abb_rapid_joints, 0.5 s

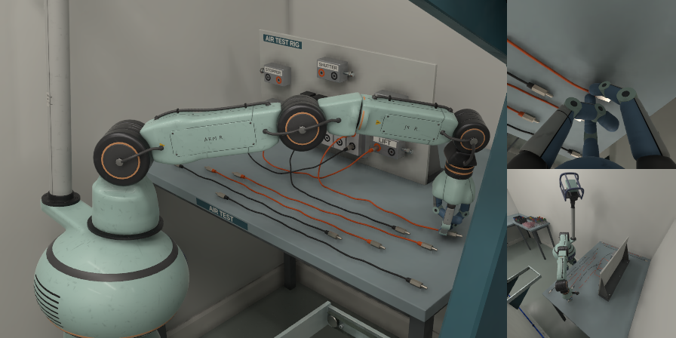R joints 44 69 25 12 84 44, 493 -458 19, 0 13 -99, 2 -99 -13, 14, tips 0 28 101, 8 0 143, -9 2 143. Torso joints 249. Base. Camera -644 -1115 778, 59 68 -43, 74 -67 -4
MoveAbsJ [43.7,69.3,25.0,11.8,84.5,43.5], vmax, fine, tool0;
g_MoveTo 14.0;
Set_thumb [0.0,27.9,101.4];
Set_index [8.3,-0.3,142.9];
Set_middle [-8.5,2.3,142.6];
Set_torso [249.4];
Set_base [0.0,0.0,0.0];

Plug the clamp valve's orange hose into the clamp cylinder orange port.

MoveAbsJ [44.1,58.1,41.8,12.0,79.1,42.0], vmax, fine, tool0;
g_MoveTo 0.0;
Set_thumb [0.0,28.0,101.9];
Set_index [-3.1,-0.3,137.2];
Set_middle [3.2,-0.1,136.3];
Set_base [0.1,0.0,0.0];
